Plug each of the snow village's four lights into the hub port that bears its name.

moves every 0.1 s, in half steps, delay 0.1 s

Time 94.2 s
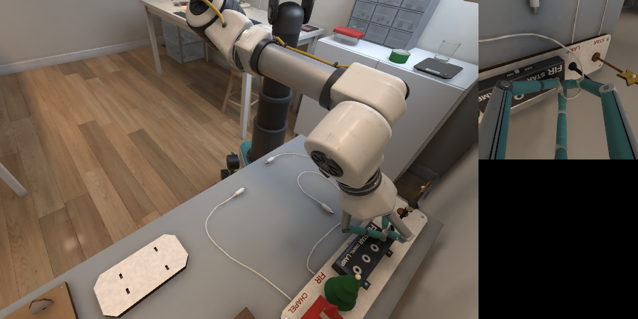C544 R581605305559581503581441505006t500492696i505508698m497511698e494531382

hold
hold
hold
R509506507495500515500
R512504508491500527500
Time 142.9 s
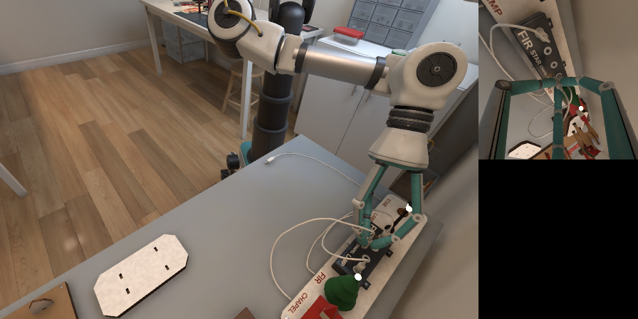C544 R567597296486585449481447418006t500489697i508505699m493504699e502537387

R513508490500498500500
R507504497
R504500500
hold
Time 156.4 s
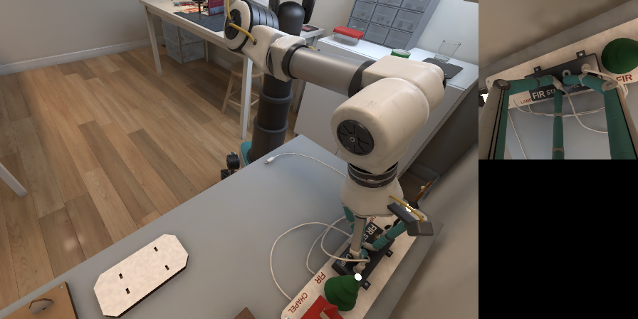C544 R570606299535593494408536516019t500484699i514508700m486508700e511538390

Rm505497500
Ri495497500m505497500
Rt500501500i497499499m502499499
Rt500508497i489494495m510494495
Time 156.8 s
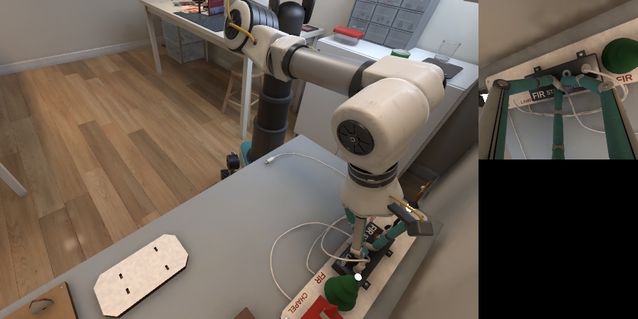C544 R570606299535593494408536516013t500484699i510505700m490506700e512538390

R501500504t500509497i488494495m511494495
R501492504t500510497i487493495m513493495
R499484503t500511497i486492494m514493494e491496493
R499474503t500512497i485491494m515492494
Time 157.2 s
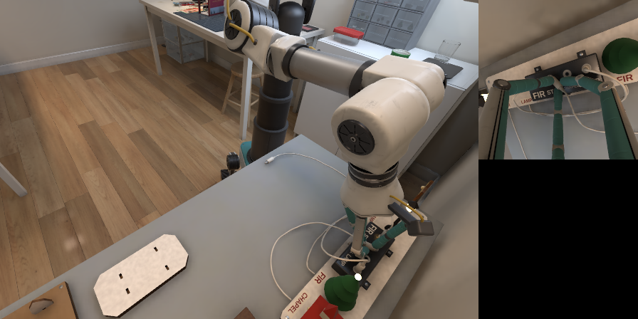C544 R571606299535593494408536516010t500486699i509505699m491505699e512538390

R501468502i483491492m517491493
R501472504t500510496i481490491m518491492
R503480503t500511496i479490491m520490492
Rt500512495i478489490m521490490
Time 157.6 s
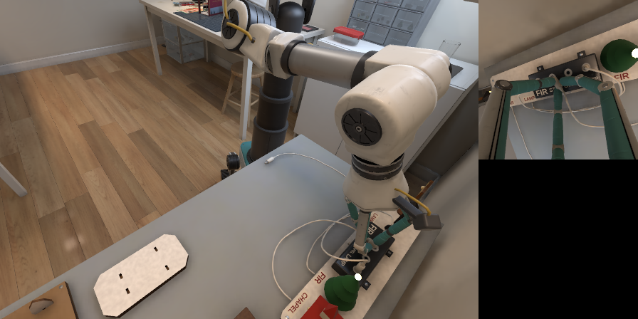C544 R570602299535593494408536516007t500488698i509504699m492504699e510538389

Rt500513495i477489489m522489490
Rt500514495i475488488m523489489
Rt500515495i474487487m525488488
R501498504498498501500t500516494i473486486m526487487
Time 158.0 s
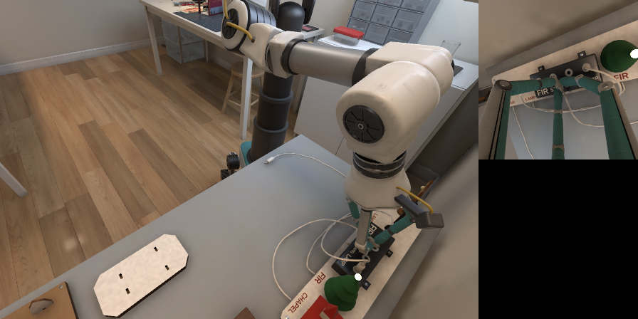C544 R570601299535593494408536516007t500489698i508504699m492504699e510538389

R501494504491488505500i471486486m528487487
R501492504481474512500
R501488504471460520500
R501486504465448526500
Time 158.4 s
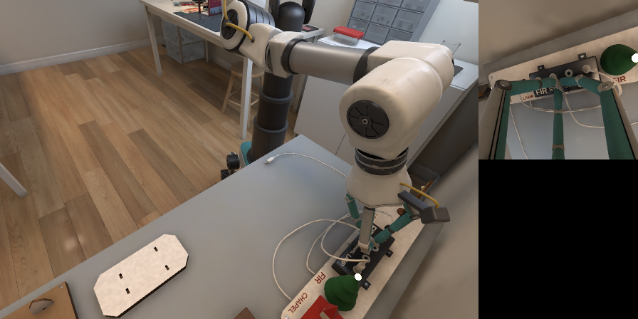C544 R570601299533594491406533507006t500489697i508504699m492505699e509539389

R503486503461440532500
R503484501459432537500
R504486500459426544500
R504488500461424548500e474490489
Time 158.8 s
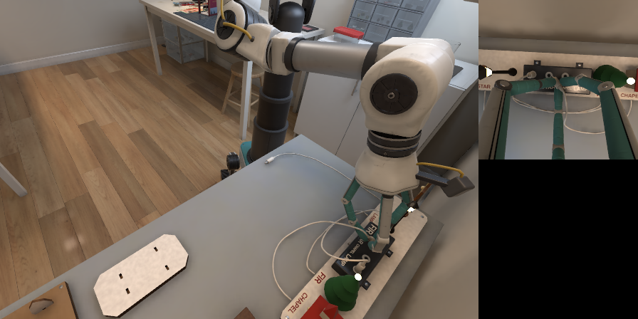C544 R570599298521596480406514470006t500489697i508504699m492505699e506540390

R506492500464422551500i470487485m528487486
R508496499465422554500
R507500497470424557500t500518493i473485486m526484487
R509502496473428558500
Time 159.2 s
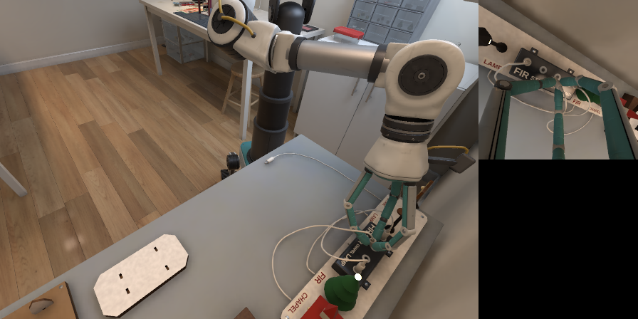C544 R569598297505594466427480434006t500489697i508505699m493505699e503539389

R509502495477434556500
R509504495481440555500
R509504495485446549500
R507504497489456543500e511482485
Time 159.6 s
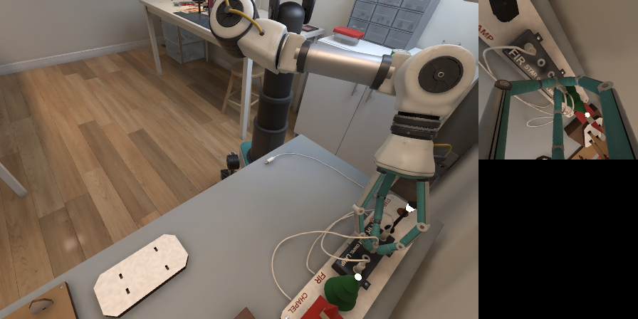C544 R570599295492588453465454419006t500489697i508504699m492504699e504536386

R506502498492470529500
hold
hold
hold
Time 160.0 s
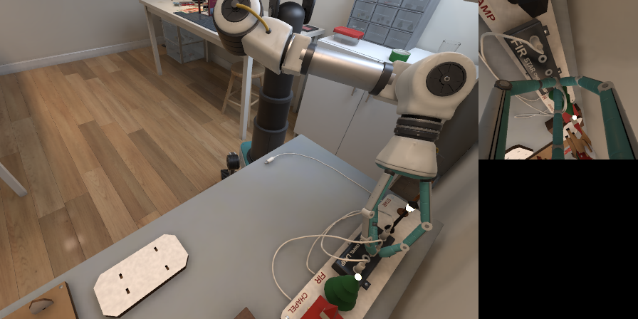C544 R570599294486584448486446417006t500489697i508504699m492504699e505534385

hold
R501502504
R501508504501498502500
R501512504
R501514504
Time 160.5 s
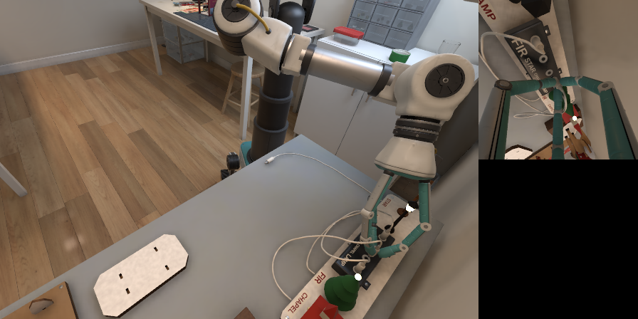C544 R570600294486584448487446417006t500489697i508504699m492504699e505534385

R501516504
R500516504
R500516504
R500514504
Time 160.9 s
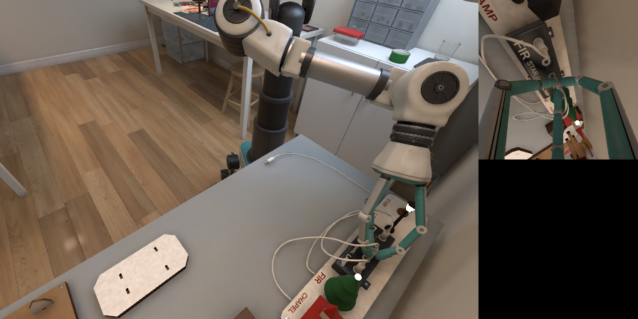C544 R570602294486584448488446417006t500490697i508504699m492504699e506535385

R499512503
R499510503
hold
hold
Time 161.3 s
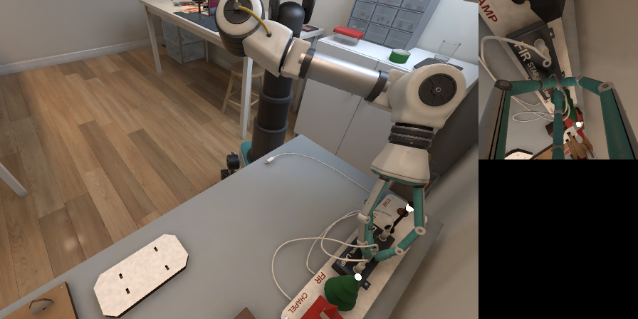C544 R570603294486584447488446417006t500490697i508505699m492505699e506535386

R501502502
R501500502
R501498502
hold
hold
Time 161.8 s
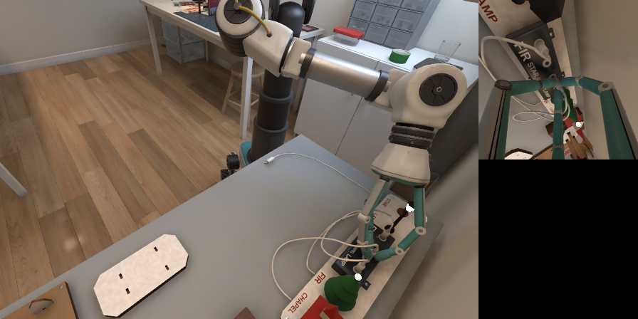C544 R570603294486584448488446417006t500490697i508505699m492504699e506535386

Rt500514496i476486489m523487489
Rt500510497i481489492m518490492
Rt500507498i485491494m514492494
R500500500507502497500t500505499i487493495m512494496
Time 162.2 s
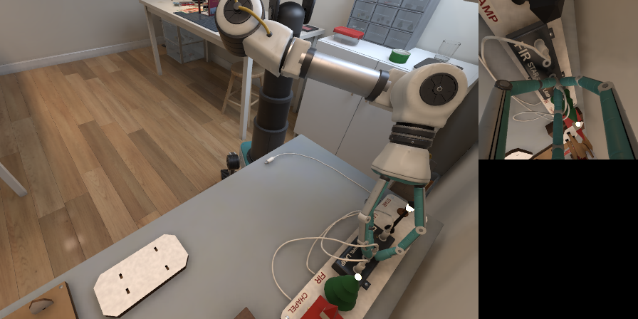C544 R570603294486584448488446417007t500489697i509505699m492504699e506535386

R499498498515504494500t500504499i489494496m510495496
R499498496524508491500t500503500i491495497m509495497
R498496494530508488500m508496497
R498496494534510487500t500502499i492496497m507496497
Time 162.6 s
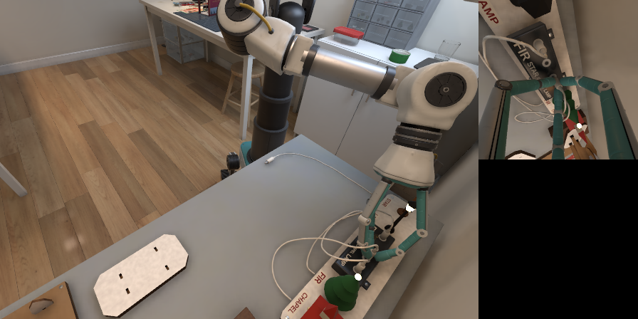C544 R570603294488588455484453413008t500488698i509505699m491505699e507534384

R498496494534510487500t500503499
R500496496532508488500i493496498m507496498
R501496497528506489500t500502500m506497498
R500496500519504493500
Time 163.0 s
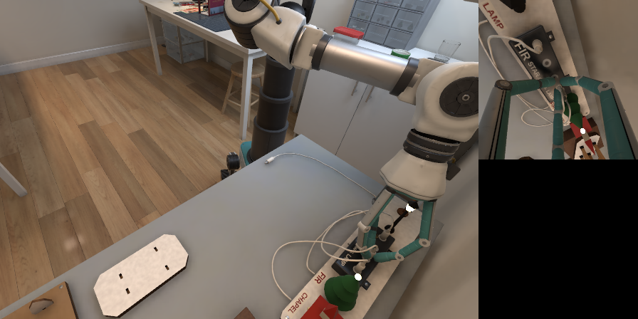C544 R570603294492596472477471407008t500488698i509505699m492505699e512529381

hold
R501498502504502499500
Ri494497498
hold
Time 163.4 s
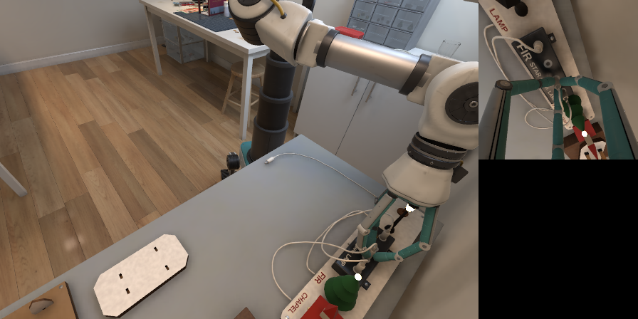C544 R570603294494597478475477406008t500487699i508504700m492504699e514526380

hold
Rt500504499i492496497m508496498
R501500502t500511496i484491493m516491494
R501502502t500518493i475486487m525486488
R501504502t500519492i474485487
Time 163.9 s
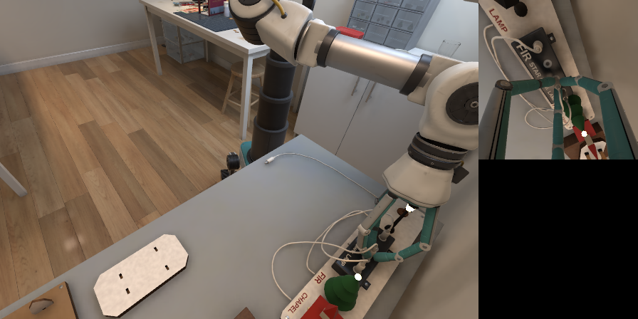C544 R570603294494597478475477406007t500488699i508504699m492504699e514526380

R499506503t500517493i475486488
R499510503t500518493i474485487m525485487
R500512504t500519493i472483486m527484486
R500514504t500520492i471483485m529483485
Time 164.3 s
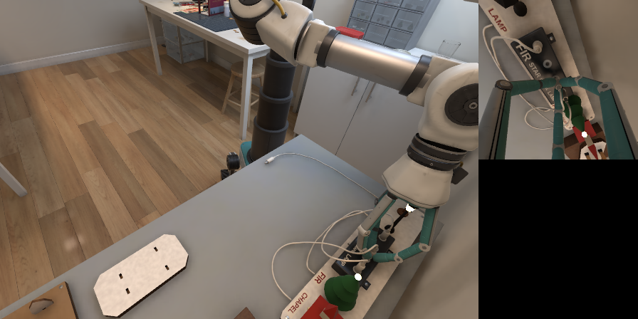C544 R570603294495597478475477406005t500490697i507505699m493504699e514526380

hold
hold
Rt500520492i470482484
Rm529482484
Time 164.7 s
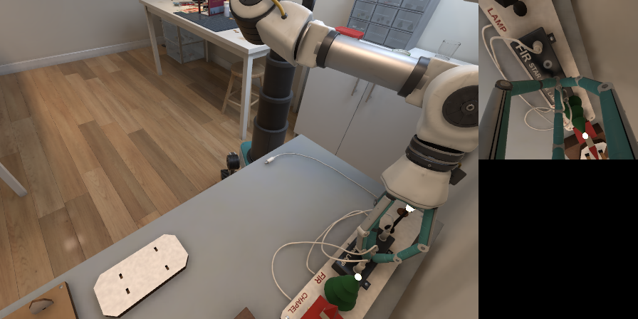C544 R570604294495597477475477406005t500490697i507505699m493505699e515526380

hold
Rt500521492i469481484m530482484
R499510503
R499512503
R500516504
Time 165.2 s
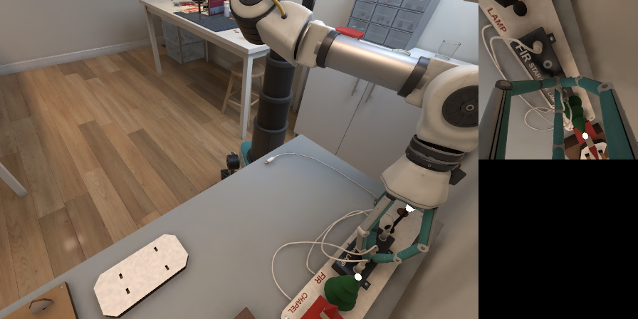C544 R570604294495597477475477406005t500490697i507505699m493505699e515526380

R500518504
R498520505
R498520505
hold
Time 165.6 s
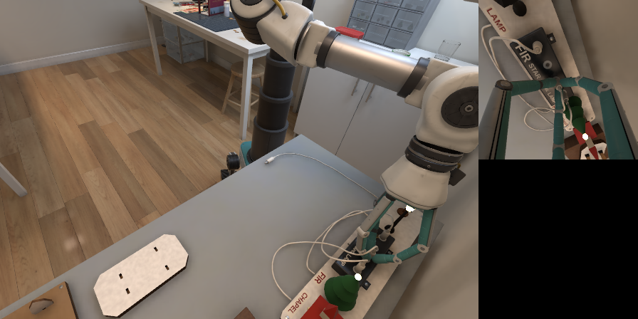C544 R570604294495597477475477406005t500491697i507505699m493505699e515526380

hold
R498520505
R498522505
R498524505
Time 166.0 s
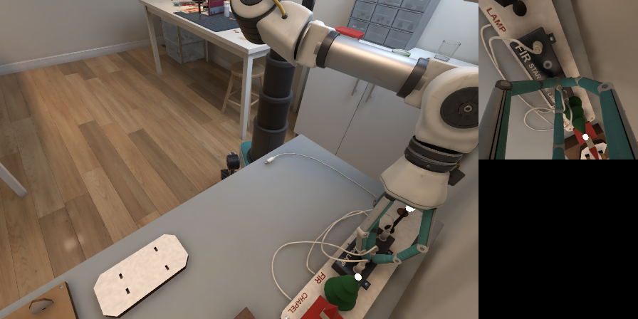C544 R570604294495597477475477406005t500491697i507505699m493505699e515526380

R498526505
Rt500521492i468480483m530481483
Rm531480483
hold
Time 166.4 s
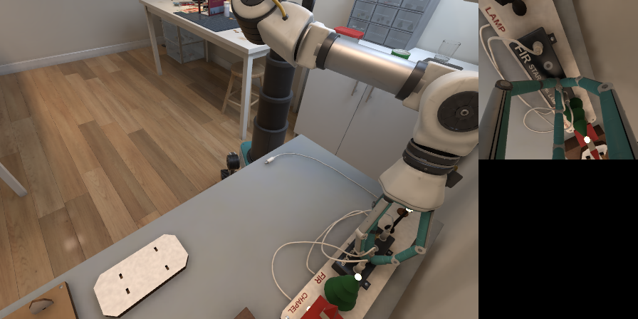C544 R570606294495597477475477406005t500491697i507505699m493506699e515527380

Ri468480482
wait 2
R498512505
R500506504
R501502504e499494496
R501498502
R501496502t500514495i477485488m522486489
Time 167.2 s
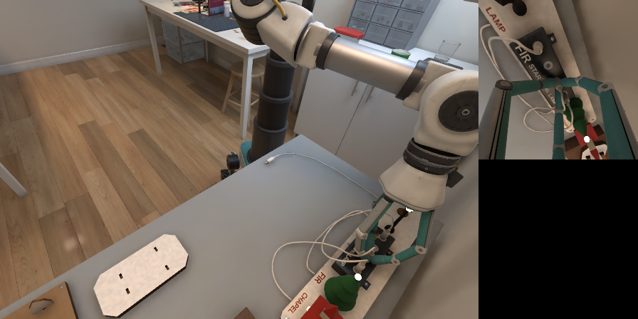C544 R570605294495597478475477406005t500491697i507505699m493505699e515527380

Rt500501500i495496497m505496497
R501498504t500492502i507503500m492503500
Rt500491502i509504500m491504500
Rt500492502i509504501m490504501
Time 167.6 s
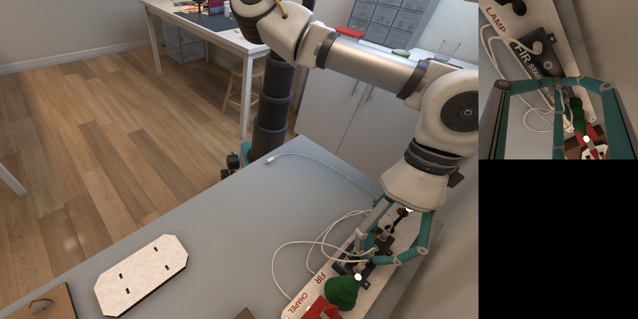C544 R570605294494597478475477406013t500486698i511506699m489506698e515526380

Rt500498501i504502501m496502501
hold
Ri499500500m501500500
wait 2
R501494504
R503488507
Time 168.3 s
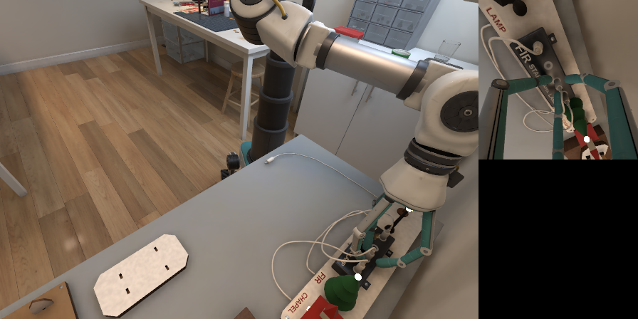C544 R570605294494597478475477406024t500481700i516510700m484509699e514526380

R501476514
R502466523
R497456536
R491448549501498502500t500498500i502501500m498501500
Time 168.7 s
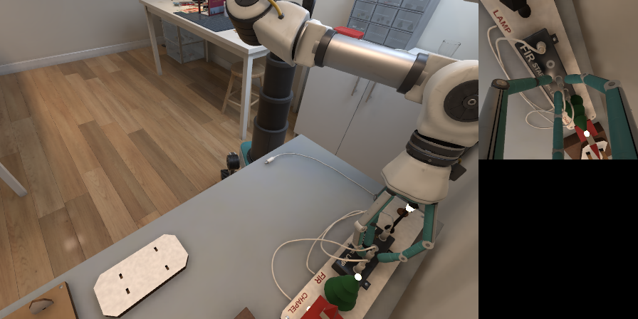C544 R570602296494597478475477406024t500481700i516510700m484509699e513527380

R479450562501490504500t500495500i504502500m496503500
R467454571503480507500m496502500
R460468578503460514500e418516510
R457478583505442519500e417508507
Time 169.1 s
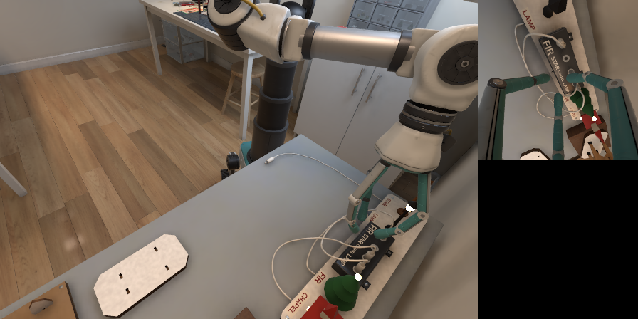C544 R566595305494597478482477404033t500477700i520511700m480511699e504530381

R459490587508424525500e418500504
R461498588509412529500
R463500587510404531500
R463504587512402532500
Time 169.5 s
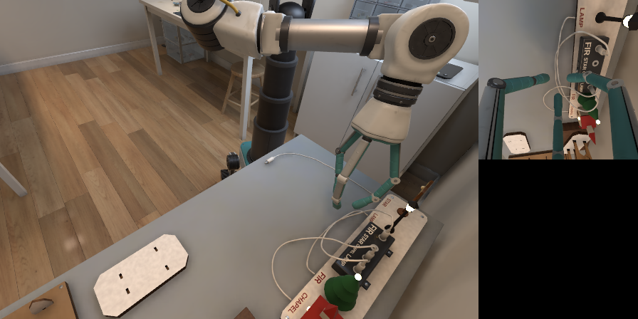C544 R559593318490597477524480405034t500476700i520512700m480511699e490531383

R463504587515402533500
R463506587515402533500
R463508587517402532500e443472496
R463510587517402532500e447470495
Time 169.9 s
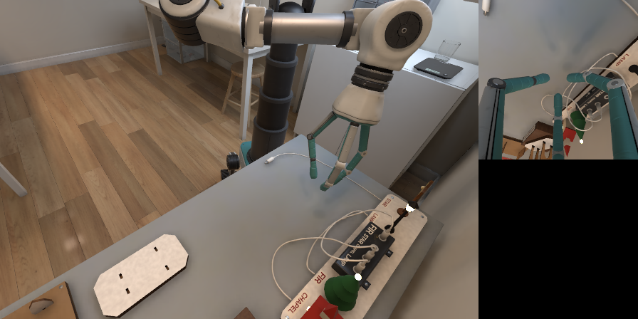C544 R553594331486596477572494431034t500476700i520512700m480511699e480529383

R462510585519402533500
R462512585519402533500
R462514585521404533500
R462516585521404533500
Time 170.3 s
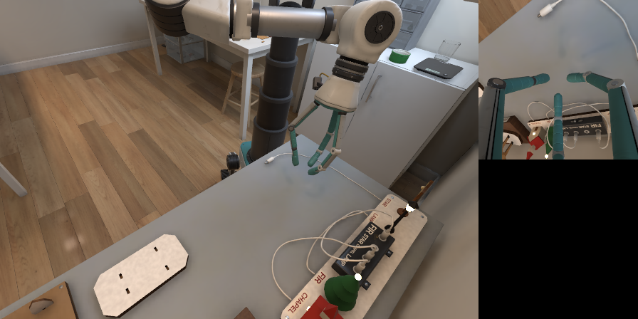C544 R546596344481595477596514478034t500476700i520512700m480511699e472525382

R463520587523404532500
R462524585523406532500
R465530582522414530500
R468536577519424527500
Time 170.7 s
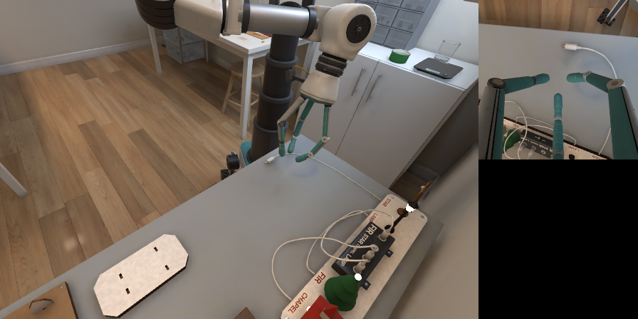C544 R540600357476594476590530530034t500476700i520512700m480511699e467522382

R472540567517442521500e487494501
R478538554512460515500
R484530536507478508500
R492522524
